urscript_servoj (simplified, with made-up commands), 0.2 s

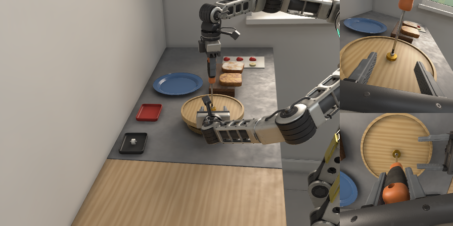R joints 102 -3 -98 51 -75 91 -145, 527 35 1080, 0 0 -100, -31 95 0, 33. L joints 62 47 -89 74 -8 51 -112, 512 108 957, 15 -97 -18, -99 -15 0, 70. Torso joints 462. Base. Camera 299 1350 1686, 25 -83 -50, -97 -25 -7
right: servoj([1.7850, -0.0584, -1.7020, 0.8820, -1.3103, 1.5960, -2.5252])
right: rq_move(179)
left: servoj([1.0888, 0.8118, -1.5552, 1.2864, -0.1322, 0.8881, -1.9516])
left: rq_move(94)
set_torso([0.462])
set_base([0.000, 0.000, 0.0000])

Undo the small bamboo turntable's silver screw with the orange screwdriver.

right: servoj([1.7782, -0.0579, -1.6959, 0.8828, -1.3195, 1.5969, -2.6373])
right: rq_move(202)
left: servoj([1.0888, 0.8109, -1.5552, 1.2848, -0.1321, 0.8890, -1.9514])
set_base([0.000, 0.000, 0.0004])
